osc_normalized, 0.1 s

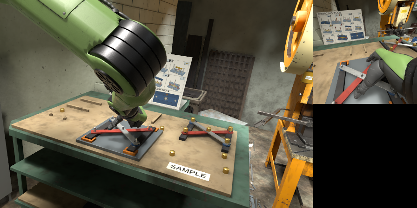R 390 -390 72, 40 44 -80, 73 -68 -1, 71, tips 15 -12 123, 15 105 124, 6 44 74, -10 40 66. Base. Camera -352 -531 427, 94 5 -34, 9 -99 10

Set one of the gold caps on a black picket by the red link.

[0.033, 0.034, 0.006, -0.021, -0.023, -0.028, -0.15, 0.004, 0.030, -0.002, 0.001, -0.050, 0.000, 0.000, 0.000, 0.000, 0.000, 0.000, 0.000, 0.000, 0.000, 0.000]
